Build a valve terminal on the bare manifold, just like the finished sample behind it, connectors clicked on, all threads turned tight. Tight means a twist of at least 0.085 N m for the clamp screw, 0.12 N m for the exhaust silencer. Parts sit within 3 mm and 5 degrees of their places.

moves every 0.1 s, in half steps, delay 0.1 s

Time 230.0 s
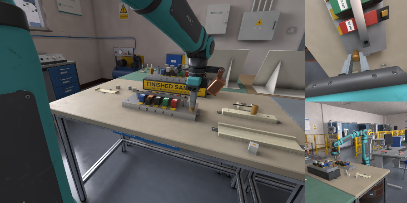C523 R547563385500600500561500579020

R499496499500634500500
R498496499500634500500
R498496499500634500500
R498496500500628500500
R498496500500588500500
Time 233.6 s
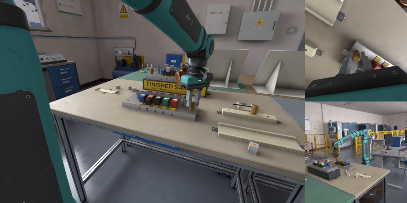C523 R548563385501600500420500440029

R499498499501366501500
R499498498500366500500
R499498498500366500500
R498498498500366500500
R498498498500366500500
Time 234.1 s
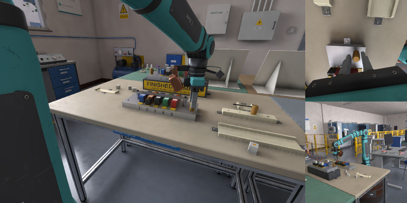C523 R547563385500600501511501401029

R498498500500390500500
R498498499498434499500
hold
hold
hold
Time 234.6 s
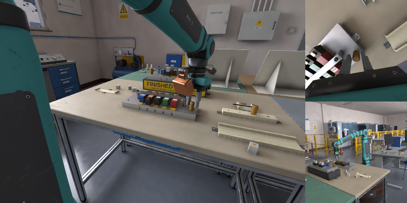C523 R547563385500600500566500425029

hold
R498498499500500500470
hold
hold
hold
